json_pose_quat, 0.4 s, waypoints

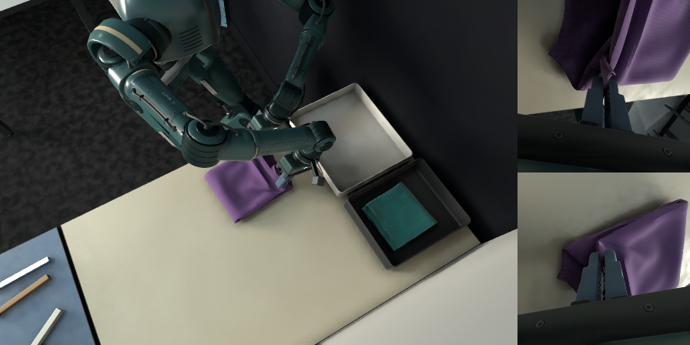R 485 -207 805, -25 -43 -87, -39 -77 50, 5. L 357 -141 806, -26 -42 -87, -39 -77 50, 4. Base. Camera 651 -577 1807, -22 33 -92, 86 50 -2
{"right": {"position": [0.485, -0.207, 0.805], "rotation": [0.246, 0.939, -0.228, -0.076], "gripper": 0.005}, "left": {"position": [0.357, -0.141, 0.806], "rotation": [0.246, 0.938, -0.231, -0.080], "gripper": 0.004}, "base": [0.000, 0.000, 0.000]}

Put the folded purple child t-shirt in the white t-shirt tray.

{"right": {"rotation": [0.246, 0.938, -0.231, -0.081], "gripper": 0.022}, "left": {"position": [0.357, -0.141, 0.805], "gripper": 0.022}}
